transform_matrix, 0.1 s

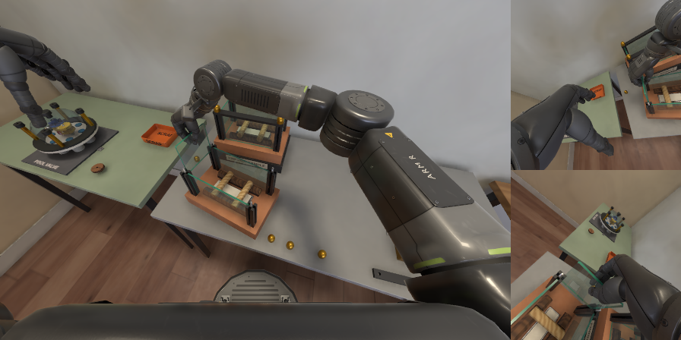R 487 201 270, -1 2 -100, 29 96 1, 0, tips 15 39 125, 20 56 125, 4 53 125, -13 50 121, -28 50 110. L 372 359 472, 0 0 -100, -100 0 0, 96, tips 15 12 123, 21 -106 124, 4 -106 125, -13 -107 122, -28 -104 102. Base. Head 0 51. Camera 70 4 650, 62 0 -79, 0 -100 0
right matrix: -0.958 0.286 -0.006 0.487 0.286 0.958 0.015 0.201 0.010 0.013 -1.000 0.270; gripper: 0.000; thumb: 0.015 0.039 0.125; index: 0.020 0.056 0.125; middle: 0.004 0.053 0.125; ring: -0.013 0.050 0.121; little: -0.028 0.050 0.110
left matrix: 0.000 -1.000 -0.002 0.372 -1.000 0.000 -0.004 0.359 0.004 0.002 -1.000 0.472; gripper: 0.096; thumb: 0.015 0.012 0.123; index: 0.021 -0.106 0.124; middle: 0.004 -0.106 0.125; ring: -0.013 -0.107 0.122; little: -0.028 -0.104 0.102
base: 0.000 0.000 0.000
head: -0.001 0.898

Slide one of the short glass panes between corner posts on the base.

right matrix: -0.958 0.286 -0.007 0.487 0.286 0.958 0.016 0.201 0.011 0.013 -1.000 0.238; thumb: 0.015 0.056 0.118; index: 0.020 0.046 0.121; middle: 0.004 0.047 0.122
left matrix: 0.000 -1.000 -0.003 0.372 -1.000 0.000 -0.005 0.359 0.005 0.003 -1.000 0.472
head: 0.000 0.897
